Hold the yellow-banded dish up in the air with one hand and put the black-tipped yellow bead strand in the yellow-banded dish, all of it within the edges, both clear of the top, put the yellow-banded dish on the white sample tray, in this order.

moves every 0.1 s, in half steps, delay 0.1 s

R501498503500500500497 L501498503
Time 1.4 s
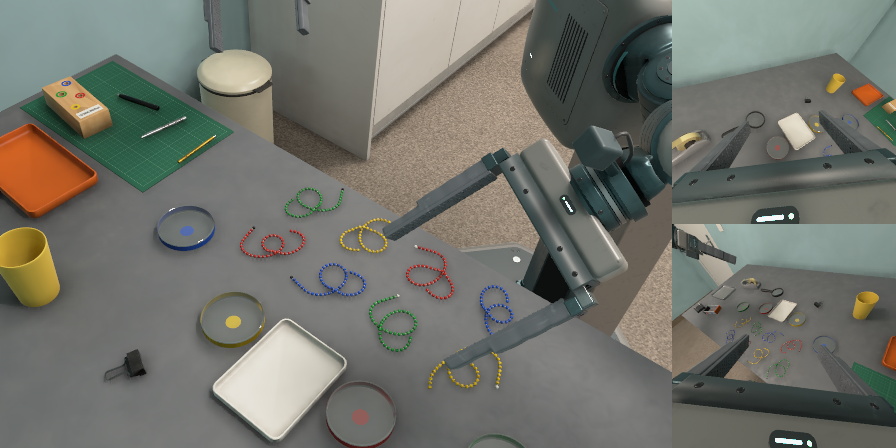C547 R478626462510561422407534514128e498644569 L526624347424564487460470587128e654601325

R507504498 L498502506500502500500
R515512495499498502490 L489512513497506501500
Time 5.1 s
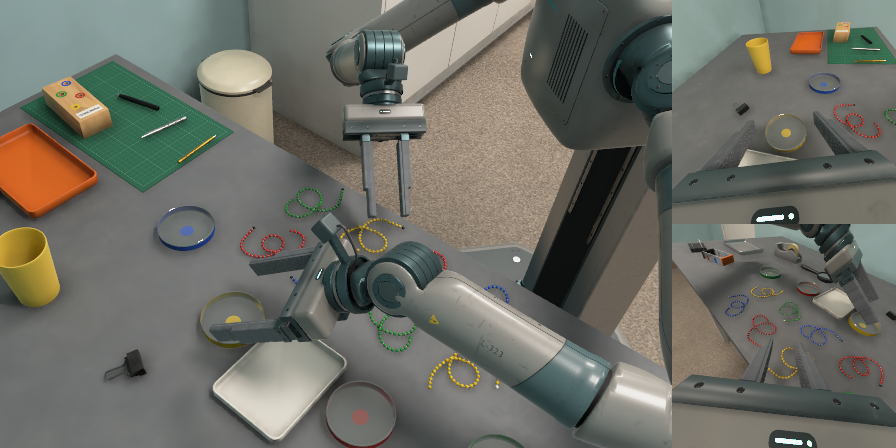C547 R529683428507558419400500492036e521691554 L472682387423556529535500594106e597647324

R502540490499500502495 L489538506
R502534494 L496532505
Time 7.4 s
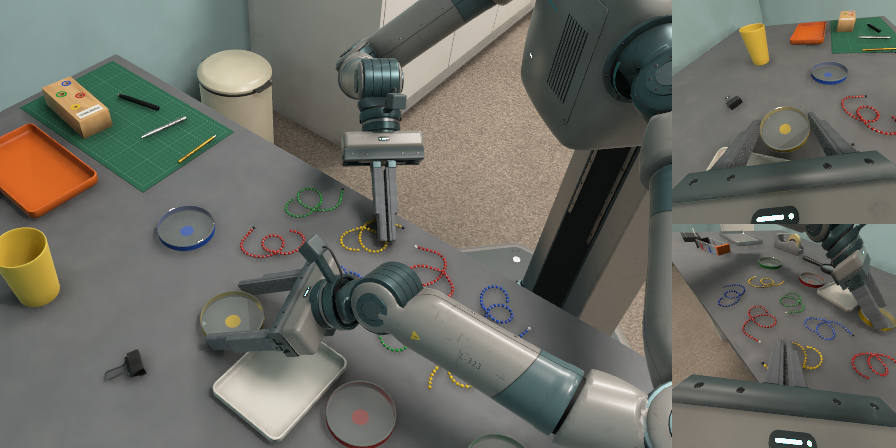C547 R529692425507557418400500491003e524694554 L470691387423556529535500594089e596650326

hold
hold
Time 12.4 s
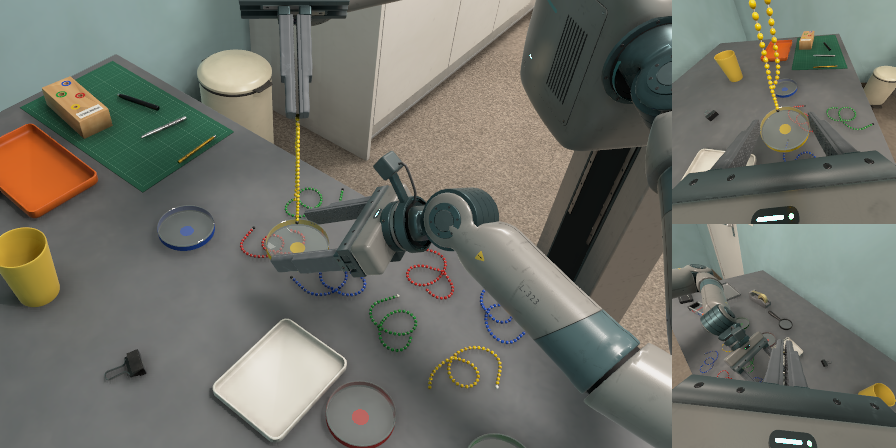C547 R494616405506558419400500492003e495635521 L492672407426557535543500590089e601643322

R503562503
R503572503
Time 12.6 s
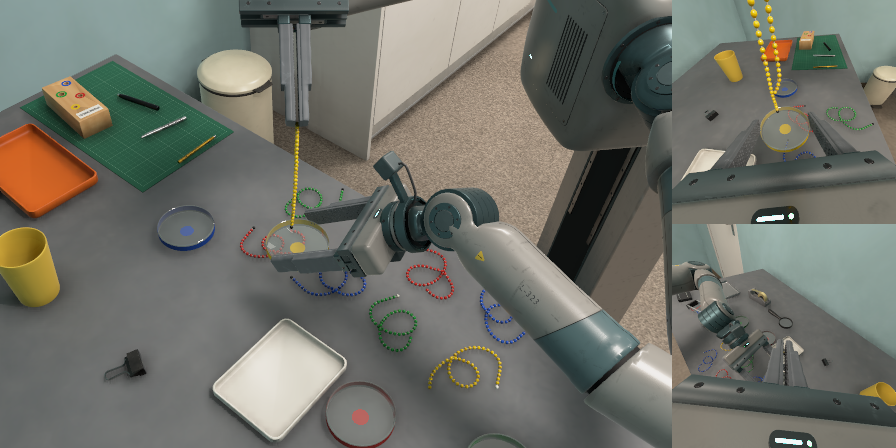C547 R494621405506558419400500492003e496639522 L492672407426557535543500590089e601643322

R503570503
R502560501
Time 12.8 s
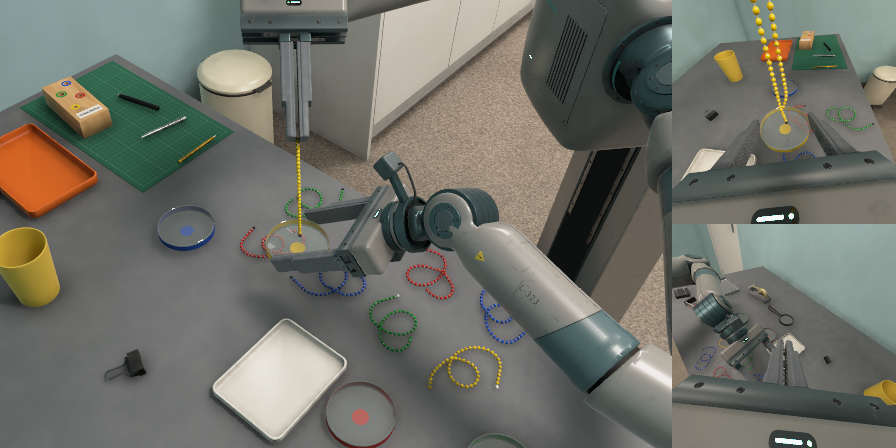C547 R494627405506558419400500492003e496644523 L492672407426557535543500590089e601643322

R504550501502498501500
R503542503
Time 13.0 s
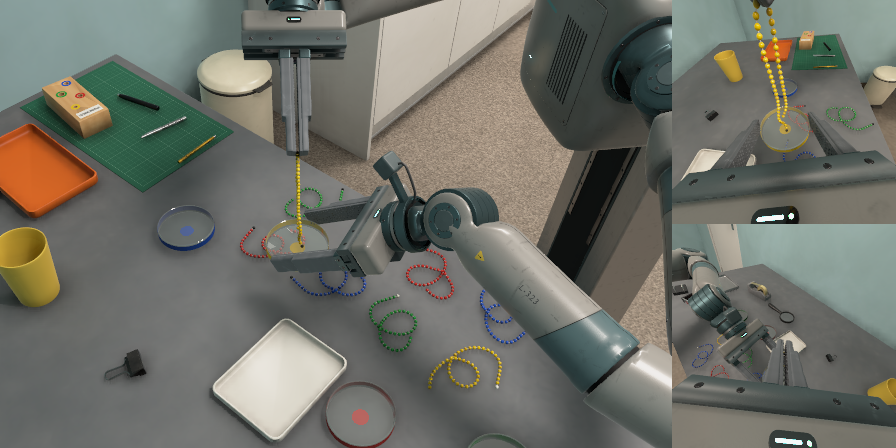C547 R494632405507558419400500492003e497647524 L492672407426557535543500590089e601643322

R501540503
R501540503
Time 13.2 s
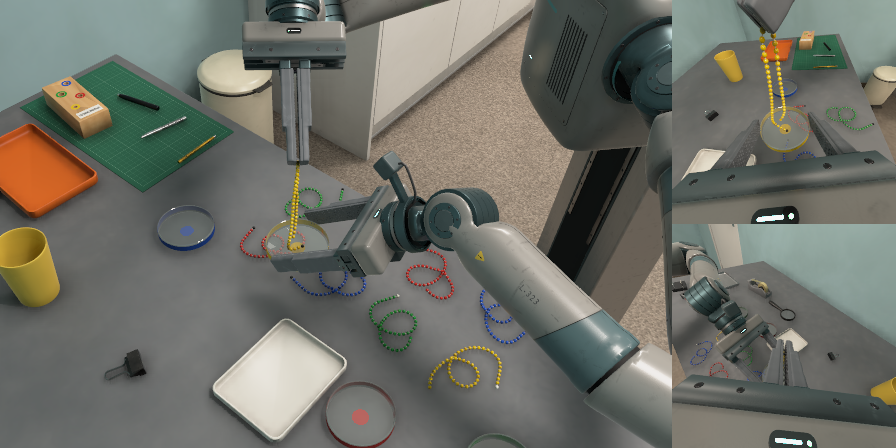C547 R494635405507559419400500491003e498649525 L492672407426557535543500590089e601643322

R501540503
R501538503
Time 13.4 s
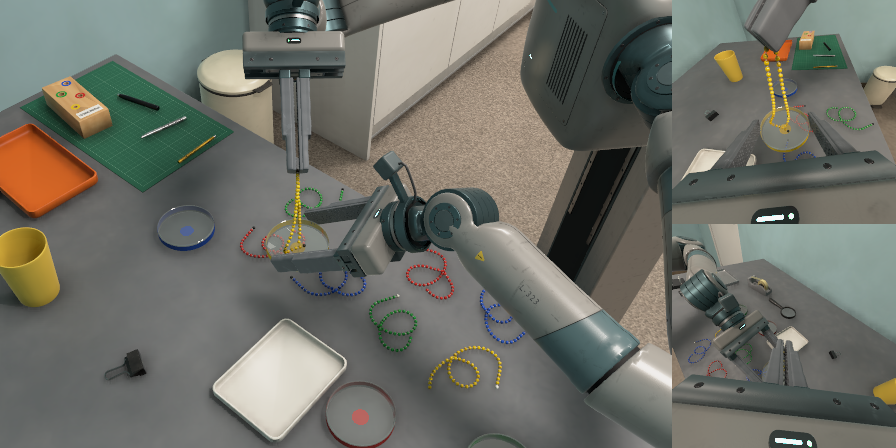C547 R494639405507559420400500491003e498651525 L492672407426557535543500590089e601643322

R503538503e512534503
R503538503
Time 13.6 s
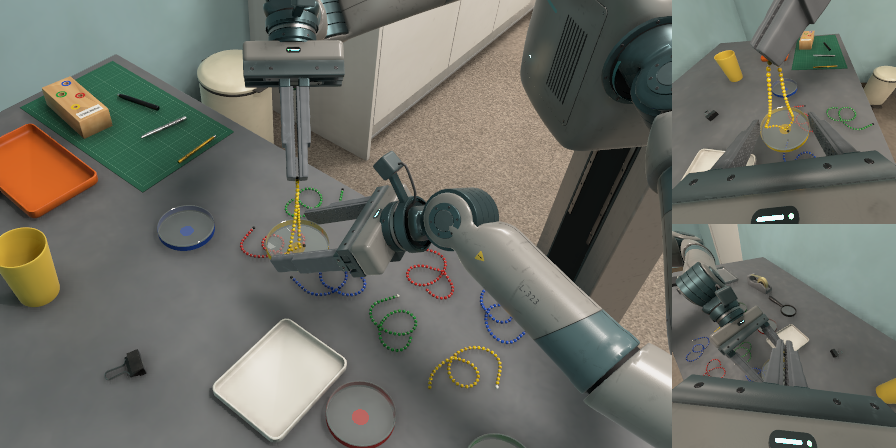C547 R494642405507559420400500491003e499654526 L492672407426557535543500590089e601643322

R503538503
R501538503
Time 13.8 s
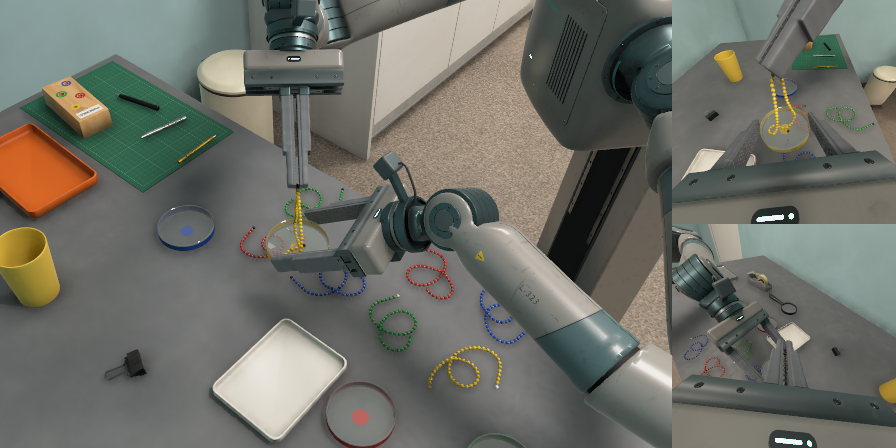C547 R494645405507559420400500491003e500656526 L492672407426557535543500590089e601643322

R501540503
R502538501
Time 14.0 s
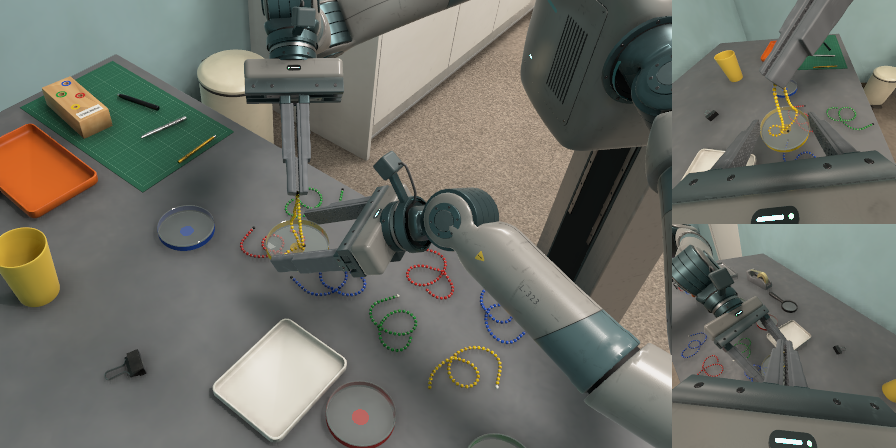C547 R494648405507559420400500491003e501659527 L492672407426557535543500590089e601643322

R504540501
R503538503
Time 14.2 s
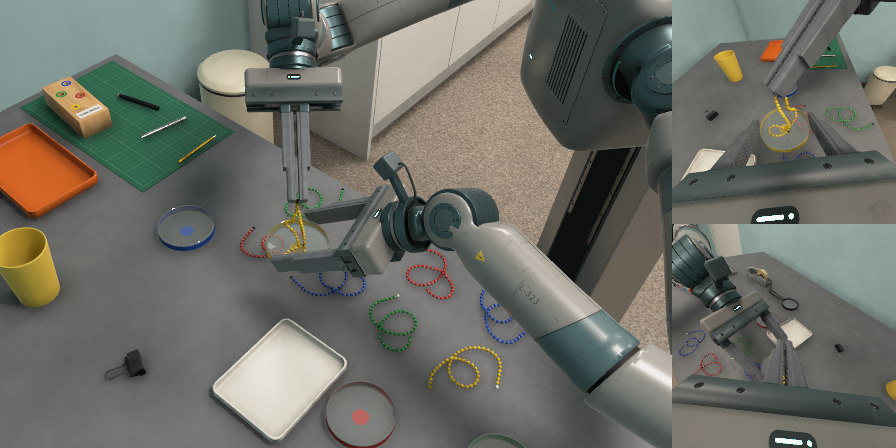C547 R494652405507559420400500491003e502661528 L492672407426557535543500590089e601643322

R501538503
R501540503
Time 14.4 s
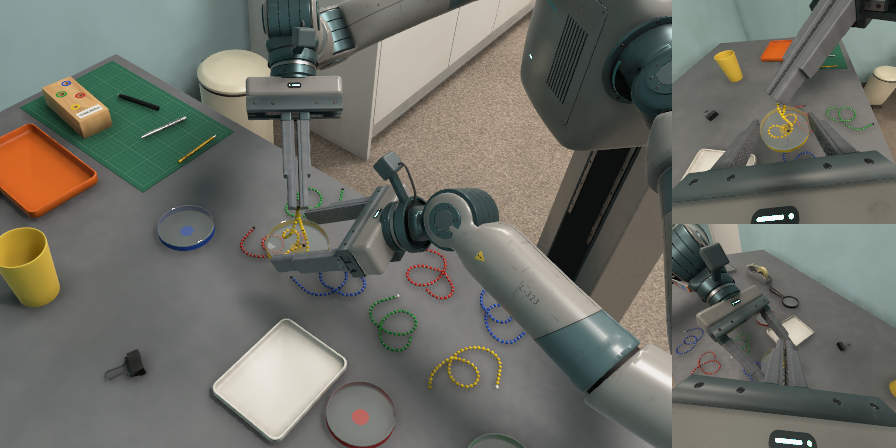C547 R494655405507559419400500491003e502663528 L492672407426557535543500590089e601643322

R499540502
R499542502
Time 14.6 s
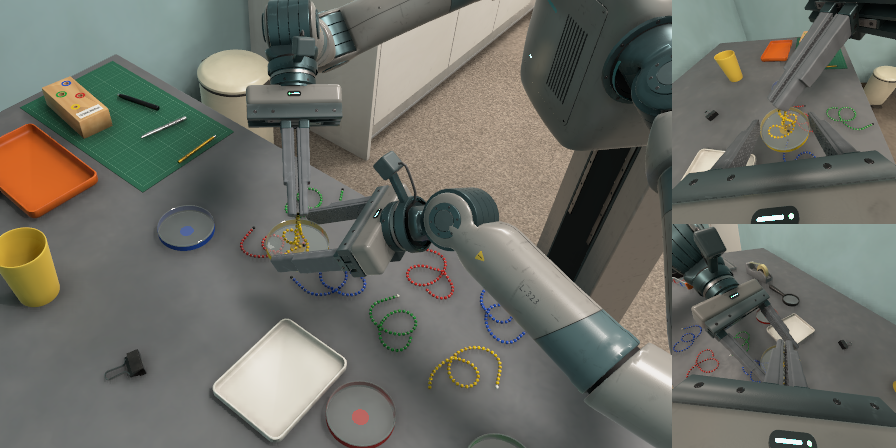C547 R494659405507559420400500491003e503665529 L492672407426557535543500590089e601643322

R497542501
R498542499
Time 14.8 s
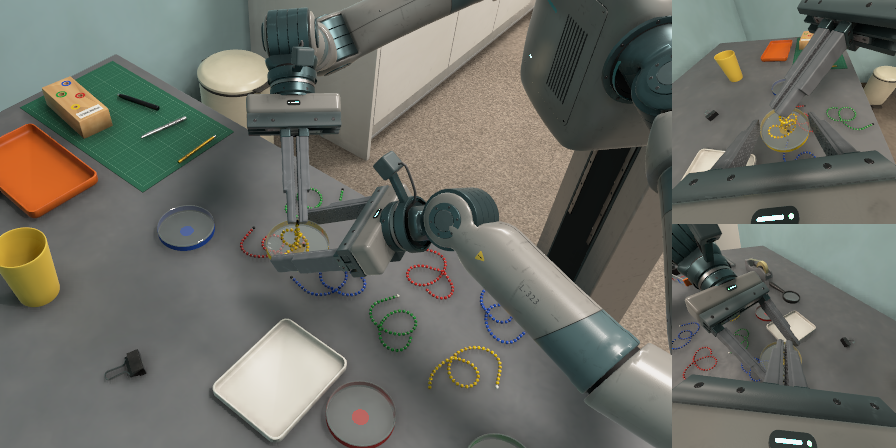C547 R494662405507559420400500491003e504667530 L492672407426557535543500590089e601643322

R498540499
R498532499
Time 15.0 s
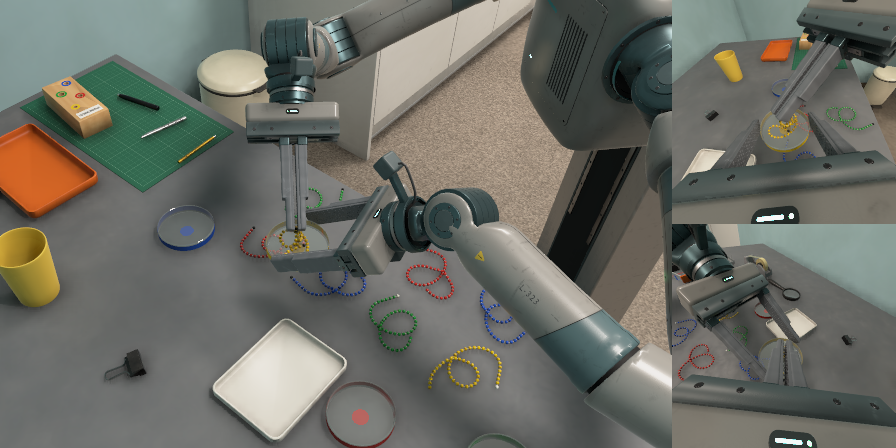C547 R494666404507559420400500491003e505669530 L492672407426557535543500590089e601643322

R500522500
R500512500
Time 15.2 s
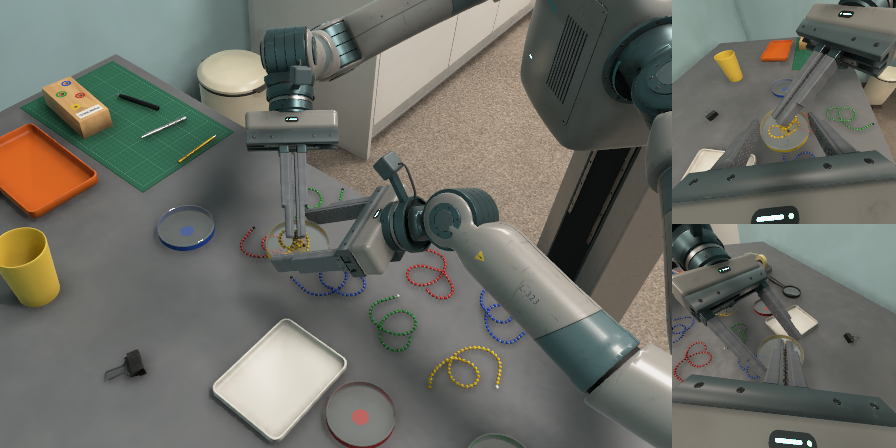C547 R493668404507559419400500491003e506670531 L492672407426557535543500590089e601643322

hold
R501500503
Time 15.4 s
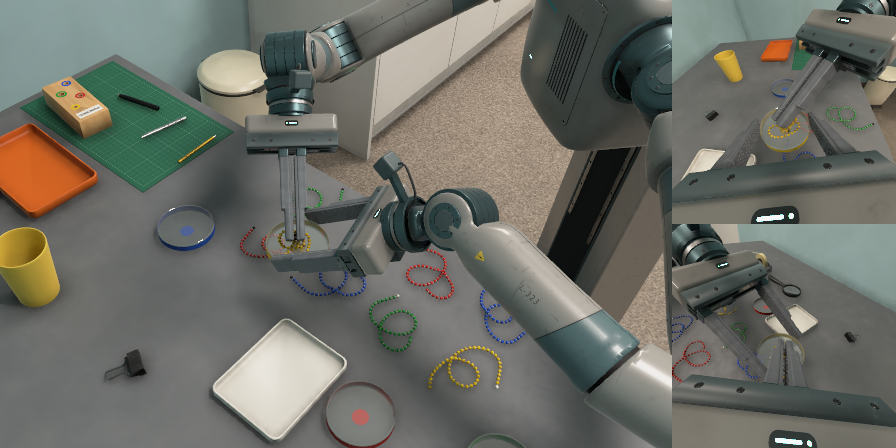C547 R493669404507559420400500491003e506671531 L492672407426557535543500590089e601643322

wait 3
R501498503500500500510
hold
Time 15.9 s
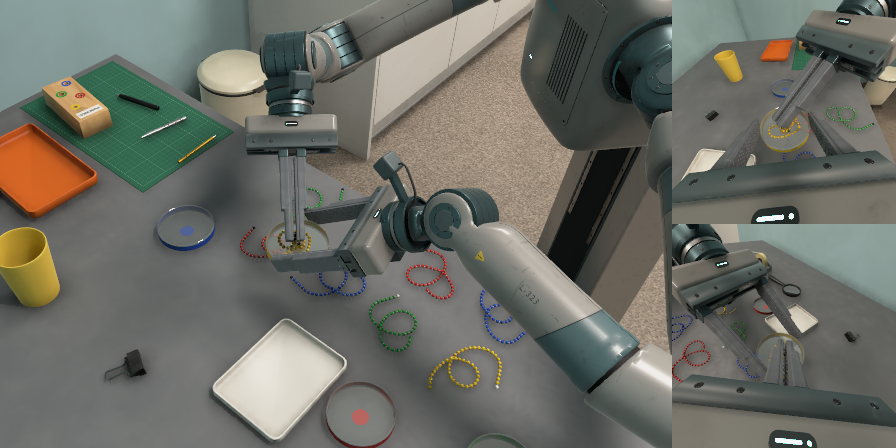C547 R493669404507559420400500491003e506671531 L492672407426557535543500590089e601643322

hold
hold
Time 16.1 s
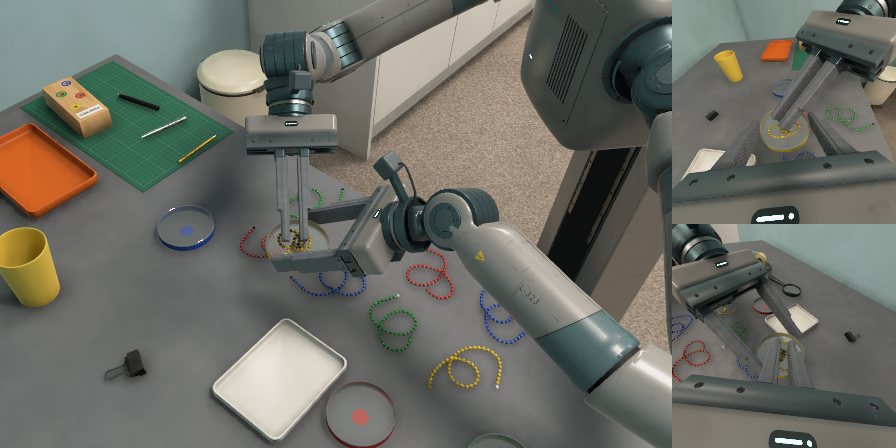C547 R493669404507559420400500491013e506671531 L492672407426557535543500590089e601643322

R503496503
R502484505
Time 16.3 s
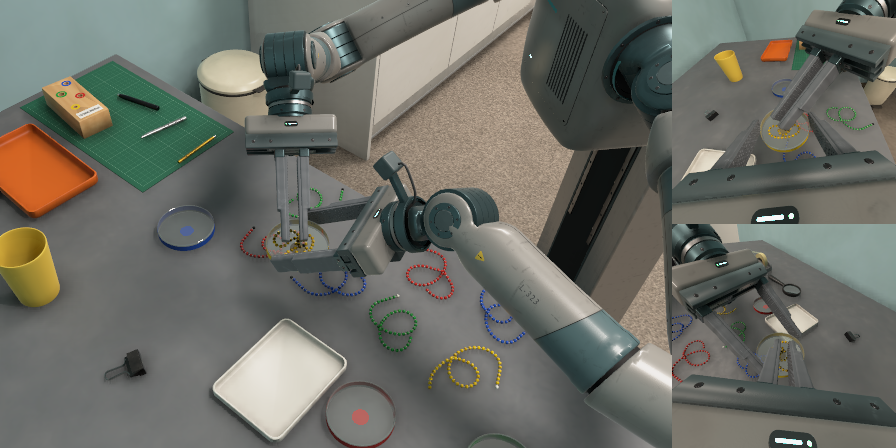C547 R493669404507559420400500491013e506671531 L492672407426557535543500590089e601643322

R502470512500500500505
R501450530
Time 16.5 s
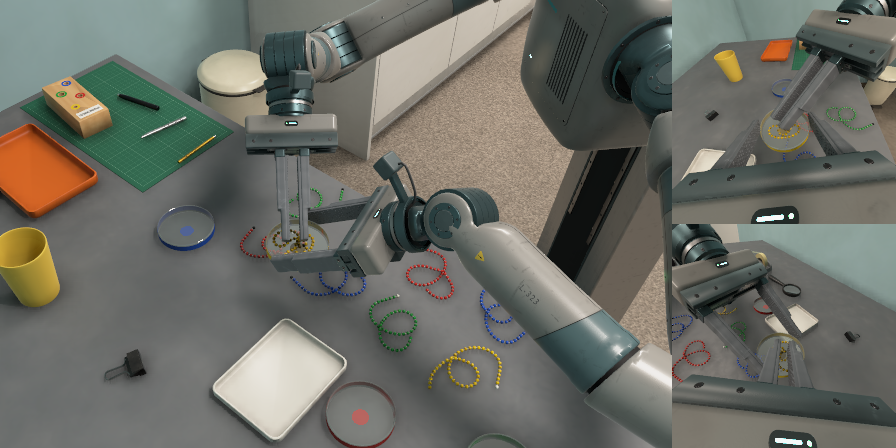C547 R493668405507559420400500491013e506670531 L492672407426557535543500590089e601643322

R500436554498500499510
R497428583e483476554
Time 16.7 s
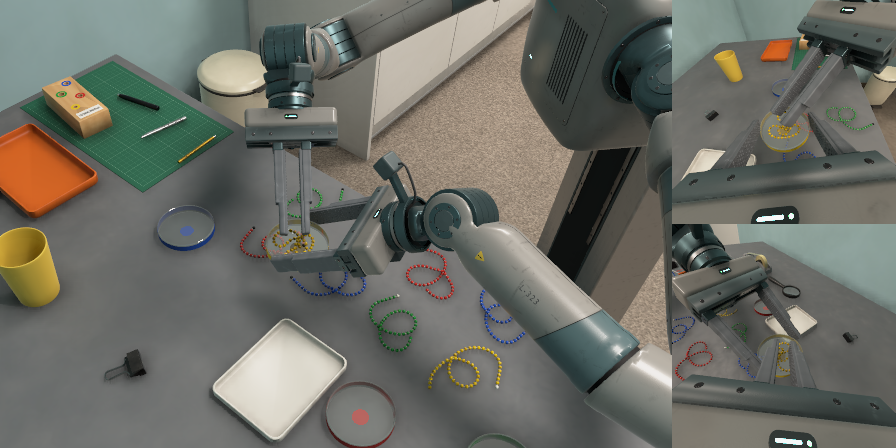C547 R493664407507559420400500491029e504668533 L492672407426557535543500590089e601643322

R497428606500500500508e485478571
R498432615500500500500
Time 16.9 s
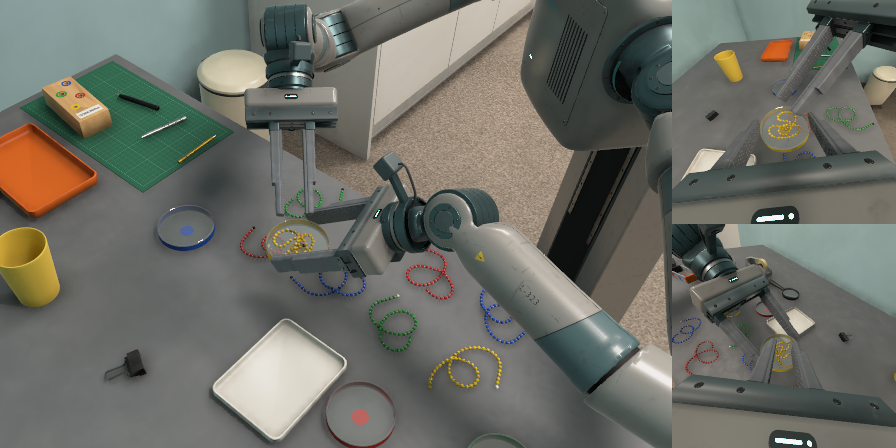C547 R493659413507559419400500492037e503666539 L492672407426557536543500590089e601643322

R499436611500500500503
R500448592
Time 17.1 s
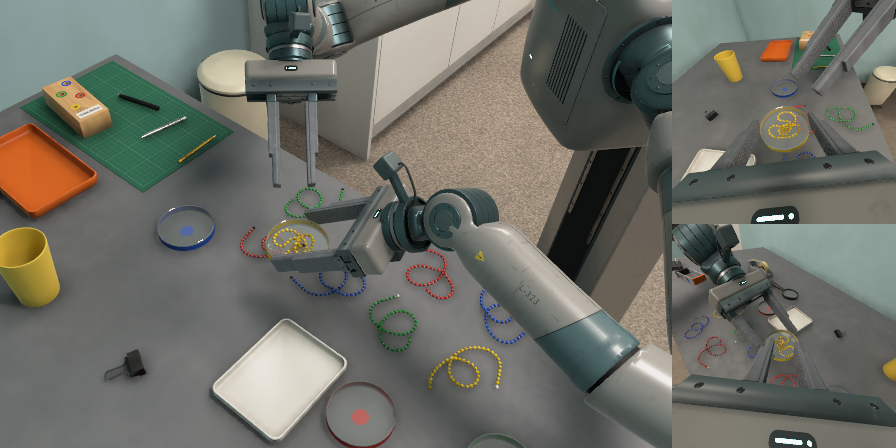C547 R492653423506559419400500492040e502664545 L492672407426557535543500590089e601643322

R500462566
R502480539
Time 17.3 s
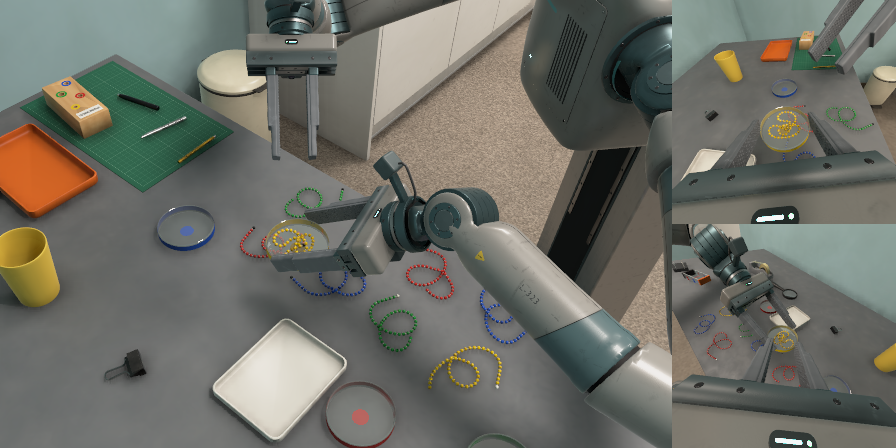C547 R492649430506559419400500492039e501662550 L492672407426557535543500590089e601643322

hold
hold
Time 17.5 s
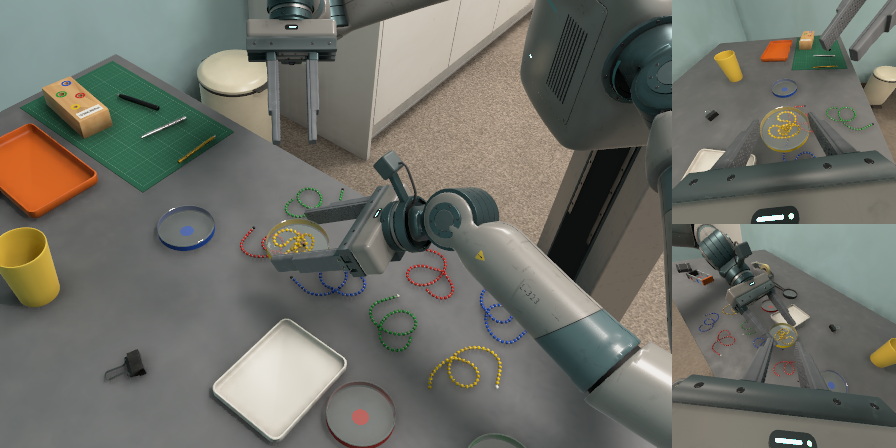C547 R492647433506559419400500492039e501662552 L492672407426557535543500590089e601643322

hold
hold
L500498494500498500500
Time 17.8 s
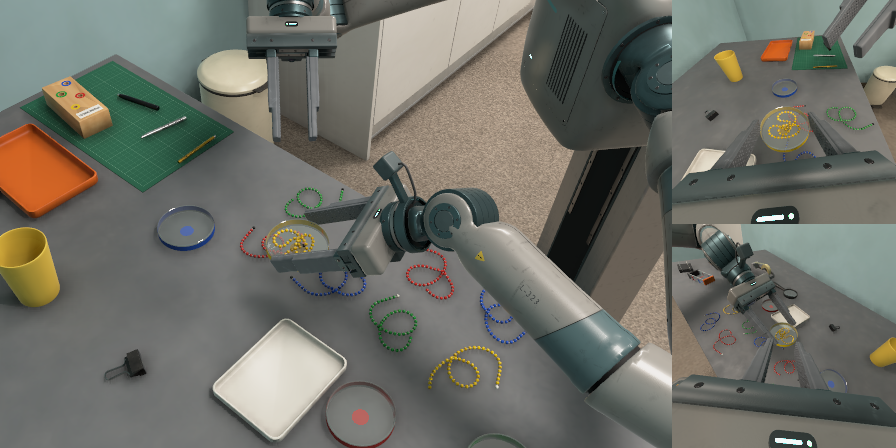C547 R492647434507559419400500492039e501662552 L492672407426557535543500590089e601643322

L499500480500496500500
L498504456500492500500
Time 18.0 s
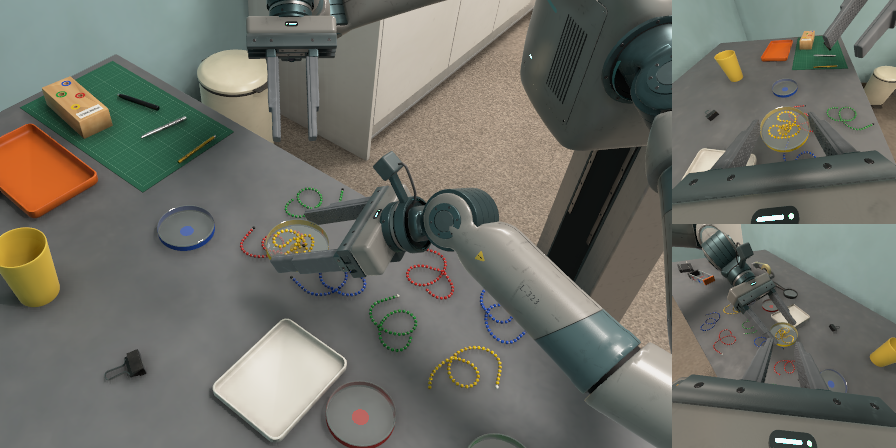C547 R492647434507559419400500492039e501662552 L492672406425557535542500591089e602642322

L496506434499488502500
L494508412499484502500
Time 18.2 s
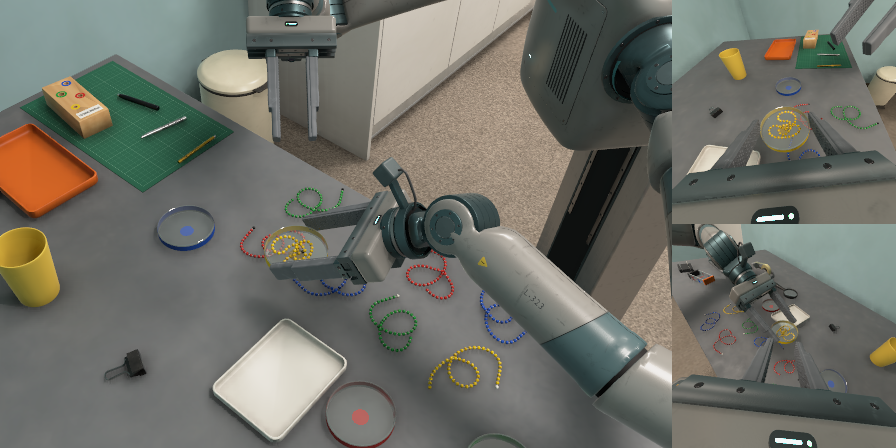C547 R492647434507559419400500492039e501662552 L492673401424557533539500592089e605640321

L491510398499482502500
L491512391500480500500
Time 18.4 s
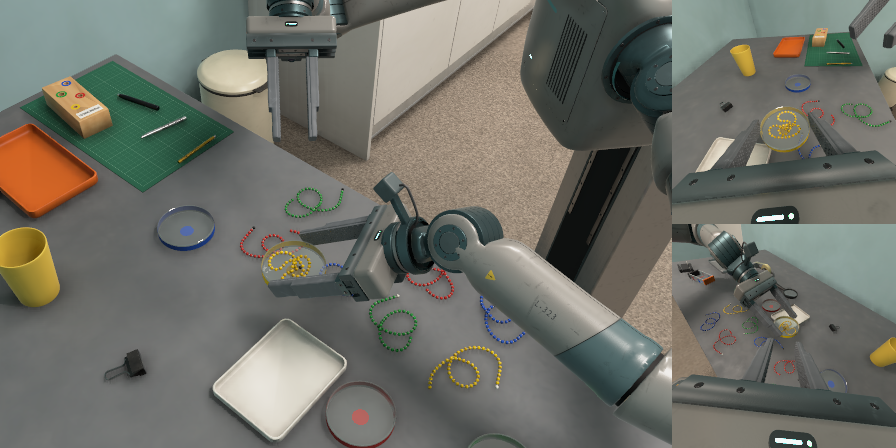C547 R492647434507559419400500492039e501662552 L491674393423556529535500594089e610638320

L490512389498478499500
L491516391498480499500
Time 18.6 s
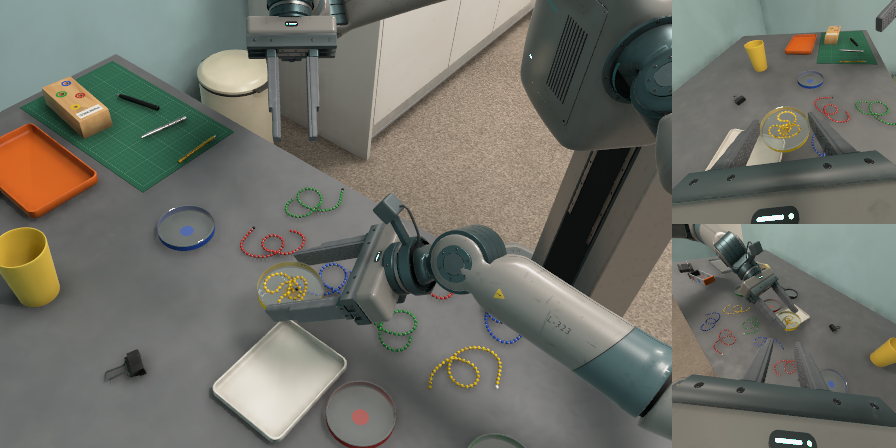C547 R492647434507559419400500492039e501662552 L490675384421556525530500596089e614635319

L492520400498480499500
L494528416500484500500
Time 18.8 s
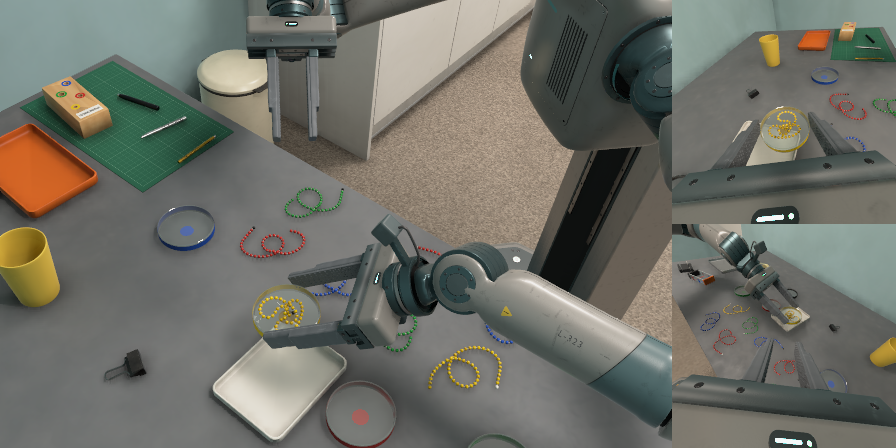C547 R492647434507559419400500492039e501662552 L489676375420557520524500597089e617632319

L497534432500486500500
L498532452
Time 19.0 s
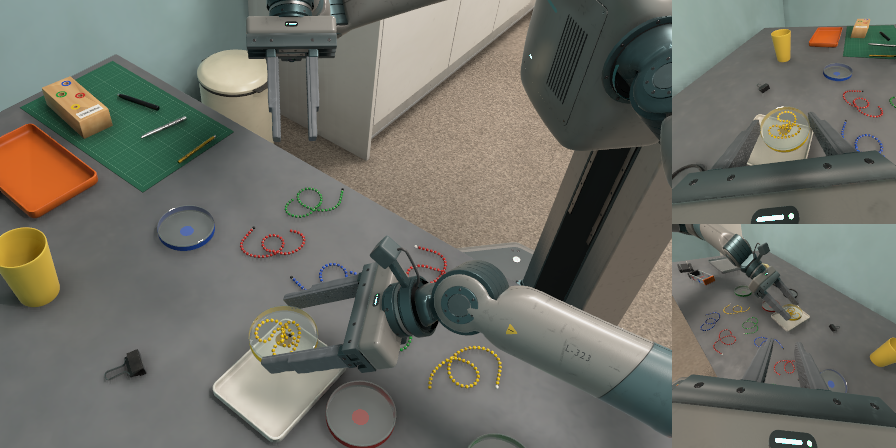C547 R492647434507559419400500492039e501662552 L489679369419557517520500598089e619631319

L498524471
L500514485499496502500
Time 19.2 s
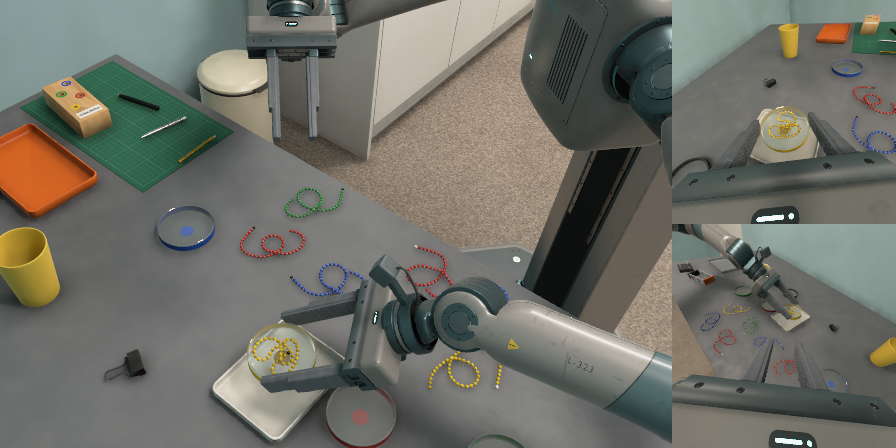C547 R492647434507559419400500492039e501662552 L489682365419557516519500598089e619631319

hold
hold
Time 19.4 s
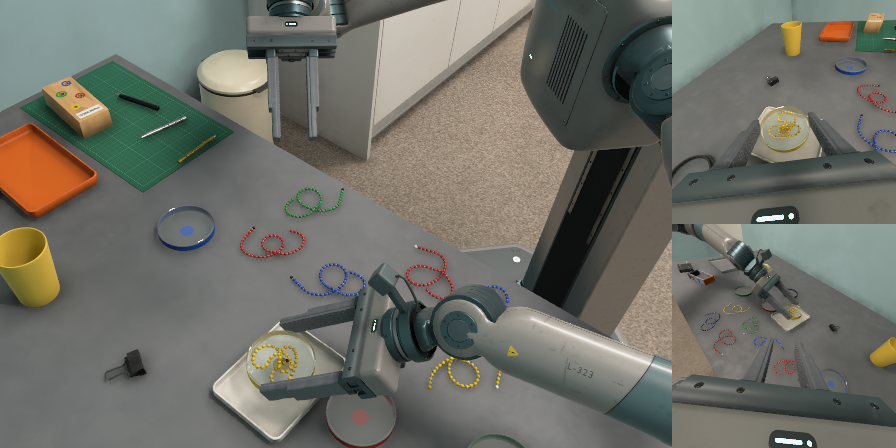C547 R492647434507559419400500492039e501662552 L489683364419556515518500598089e620632319

L502496501500500500500
hold
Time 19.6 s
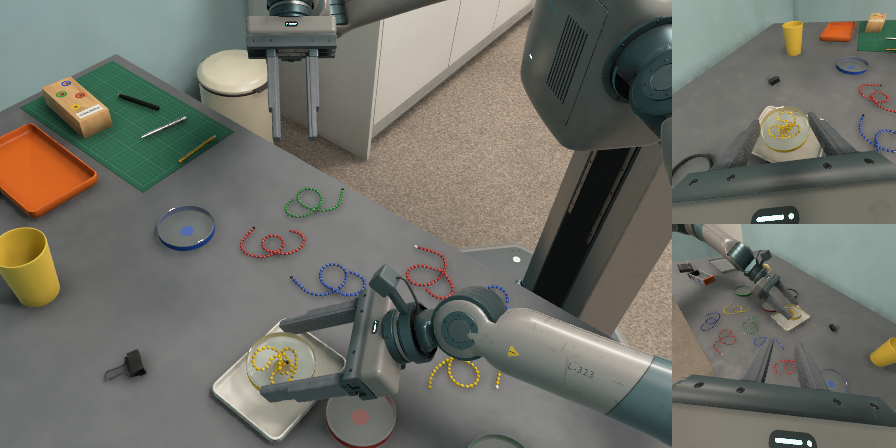C547 R492647434507559419400500492039e501662552 L489683364419556514517500598089e620632319

L501496503
hold
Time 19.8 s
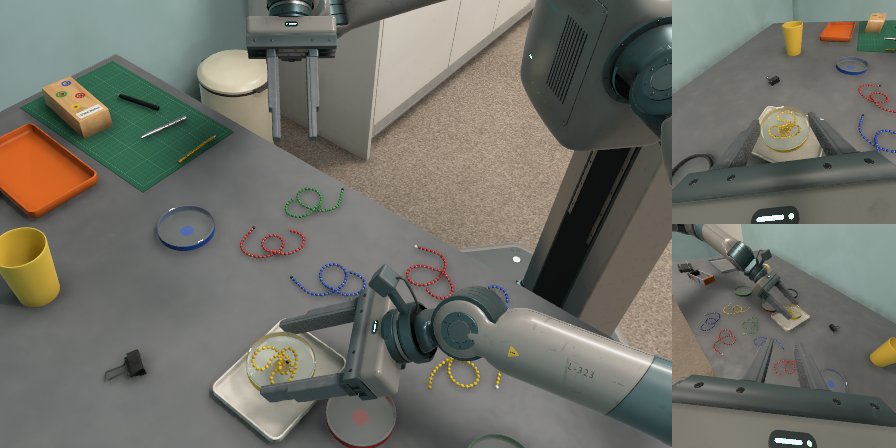C547 R492647434507559419400500492039e501662552 L489683364419556515518500598089e620631319

L501502503
L502508501
L502518501
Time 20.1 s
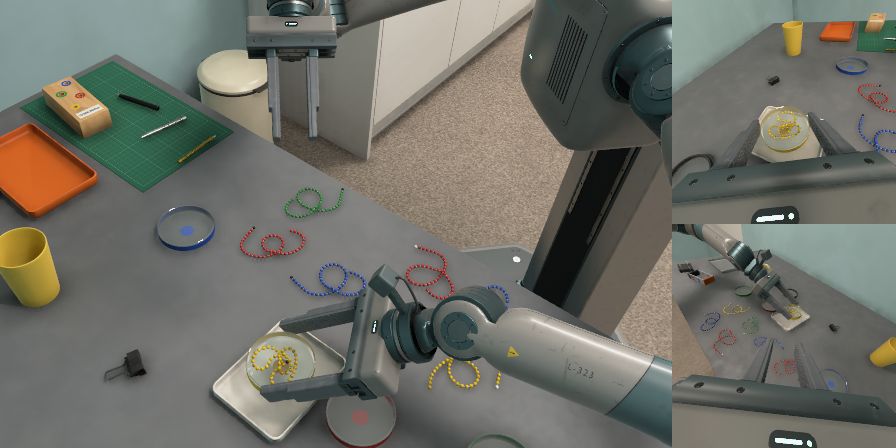C547 R492647434507559419400500492039e501662552 L489683364419556515518500598089e620632319

L502524501
L503526503
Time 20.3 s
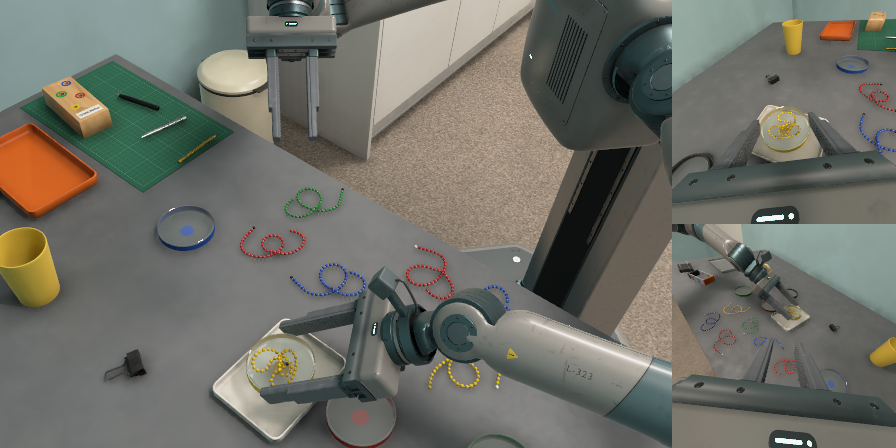C547 R492647434507559419400500492039e501662552 L489685364419556515518500598089e620632319

L503524503
L503520503
